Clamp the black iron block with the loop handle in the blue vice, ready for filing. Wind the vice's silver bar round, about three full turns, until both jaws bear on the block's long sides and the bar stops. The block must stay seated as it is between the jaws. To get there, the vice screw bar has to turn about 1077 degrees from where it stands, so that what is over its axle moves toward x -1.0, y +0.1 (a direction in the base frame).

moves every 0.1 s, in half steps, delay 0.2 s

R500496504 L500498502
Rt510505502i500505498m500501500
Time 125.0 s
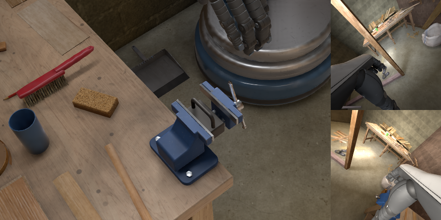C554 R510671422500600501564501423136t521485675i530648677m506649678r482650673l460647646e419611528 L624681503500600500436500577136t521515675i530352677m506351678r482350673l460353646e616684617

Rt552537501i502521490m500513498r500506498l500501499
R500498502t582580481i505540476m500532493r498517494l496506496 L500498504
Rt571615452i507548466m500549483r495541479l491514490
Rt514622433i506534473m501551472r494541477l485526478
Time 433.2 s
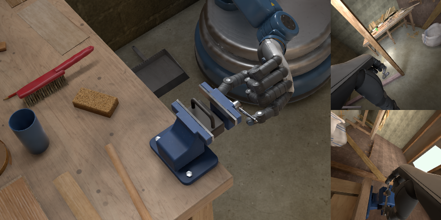C554 R513725406420501440556465425048t492523670i524622678m509562605r486557593l470555585e491681550 L624681503500600501436500577136t521516675i530352677m506351678r482350673l460353646e615683617

Rt526477502
R488492499473498489500t527477502
R488492499471498489500t526477502
Rt527477503
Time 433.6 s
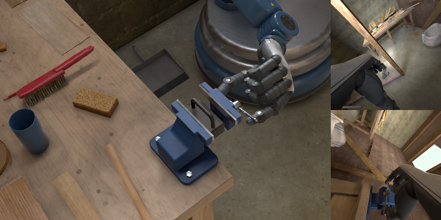C554 R513725406421502439556463426048t492523670i525622679m509562605r486557593l470555585e491681550 L624681503500600501436500577136t521516675i530352677m506351678r482350673l460353646e615683617

R488492499473498489500t526477502
R488492499473498489500t528477502
Rt526477502i476526491
R488492499471498491500t528477503
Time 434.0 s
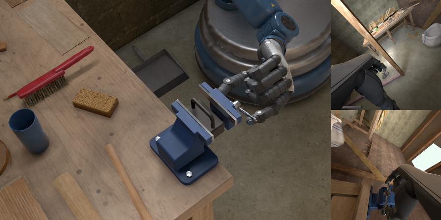C554 R513725406421502439555461426048t492523670i525621679m509562605r486557593l470555585e492681549 L624681503500600500436500577136t521516675i530352677m506351678r482350673l460353646e615683617

R488492499471500489500t526477502
R488492499471498489500t528477502
Rt527478502
R488492499471500489500t528477502
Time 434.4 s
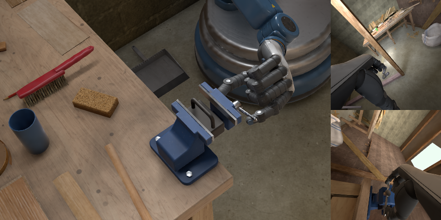C554 R513725405421502439555460427048t491522670i525621679m509562605r486557593l470555585e492681549 L624681503500600501436500577136t521516675i530352677m506351678r482350673l460353646e615683617

Rt527478502i476527490
R488494499471500489500
hold
R488492501470498487500t528478503
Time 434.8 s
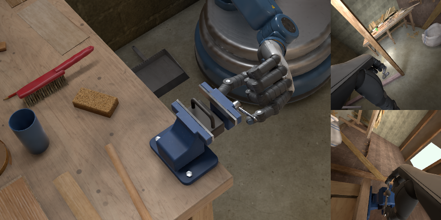C554 R513725405421501439555459427048t492522670i525621678m509562605r486557593l470555585e492681548 L624681503500600500436500577136t521516675i530352677m506351678r482350673l460353646e615683617

Rt527479503
Rt528478503
Rt527478503i476528491
R488494501471500489500t528478503
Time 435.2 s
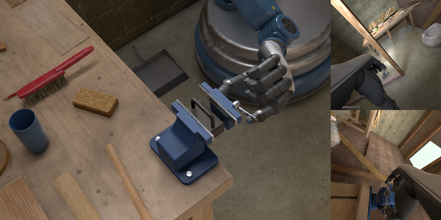C554 R513725405421502439554457428048t491522670i525620678m509562605r486557593l470555585e492681548 L624681503500600501436500577136t521516675i530352677m506351678r482350673l460353646e615683617

Rt527478502
R488492501471498489500t528478502i476528490
Rt527478502
R488492499470498487500t528477503i476528491
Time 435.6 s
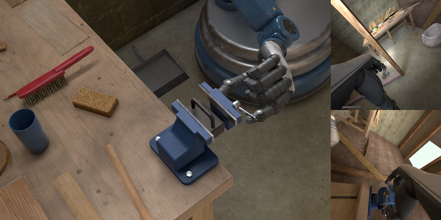C554 R513725405421501439554456428048t491522670i525621678m509562605r486557593l470555585e493681547 L624681503500600500436500577136t521516675i530352677m506351678r482350673l460353646e615683617

Rt527478503
hold
Rt527478502
R488494501471500489500t528478502i476529490
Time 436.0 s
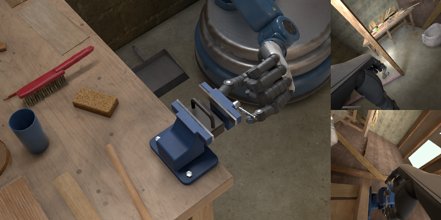C554 R513725405421502439554454429048t491522670i525620678m509562605r486557593l470555585e493681547 L624681503500600500436500577136t521516675i530352677m506351678r482350673l460353646e615683617

Rt526478502i475529490
R488492499470498487500t527477502
Rt526478502
Rt527477502
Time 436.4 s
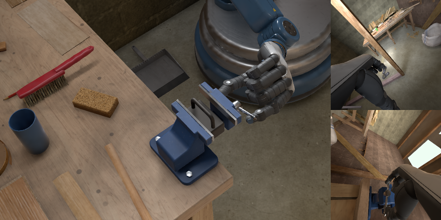C554 R513725405421501439553453429048t491522670i524621678m509562605r486557593l470555585e493681547 L624681503500600501436500577136t521516675i530352677m506351678r482350673l460353646e615683617

R488492501471500489500t527478502
hold
R488492499470500487500
Rt527477503
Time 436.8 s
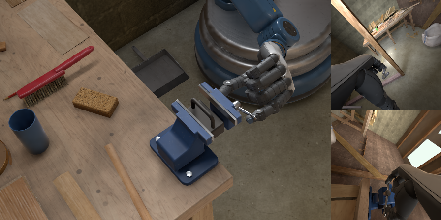C554 R513725405421501439553452430048t491522670i525621678m509562605r486557593l470555585e493681546 L624681503500600501436500577136t521516675i530352677m506351678r482350673l460353646e615683617

R488492499470498487500t526478502
R488492499470498487500t527477502
R488492501470498487500t526478502
R488492501470500487500t527478503i475529490
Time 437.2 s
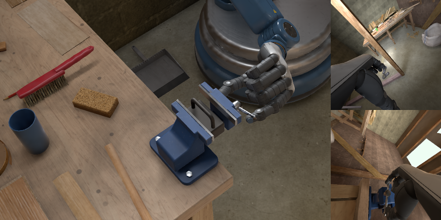C554 R513725405421501439553451431048t491522670i525621678m509562605r486557593l470555585e493681546 L624681503500600500436500577136t521516675i530352677m506351678r482350673l460353646e615683617

R488492499470500487500
hold
R488492501470498487500
Rt527478502
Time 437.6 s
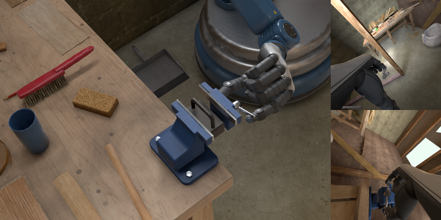C554 R513726405421501439552450431049t491521670i524621678m509562605r486557593l470555585e494681545 L624681503500600500436500577136t521516675i530352677m506351678r482350673l460353646e615683617

R490492499470498485500t526478502
Rt527477502
Rt526478502
R488492501470500487500t527478502
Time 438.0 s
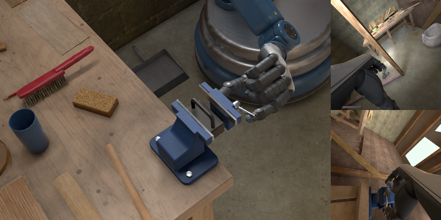C554 R513726405421501439552448432049t491522670i525621679m509562605r486557593l470555585e494681545 L624681503500600500436500577136t521516675i530352677m506351678r482350673l460353646e615683617

Ri475528490
R488490501470498485500t527478502
Rt526478502
Rt528478502i476528490
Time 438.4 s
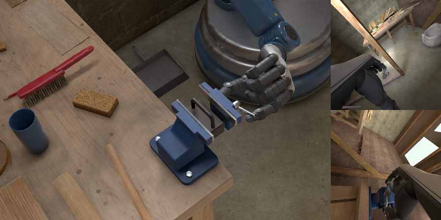C554 R513726405420500439551447433049t492521670i524622679m509562605r486557593l470555585e494681544 L624681503500600501436500577136t521516675i530352677m506351678r482350673l460353646e615683617

R488492501470500487500t526479502
Rt528478502
R488490501470498485500t532478502
R488490501470498485500t530478502i476527490
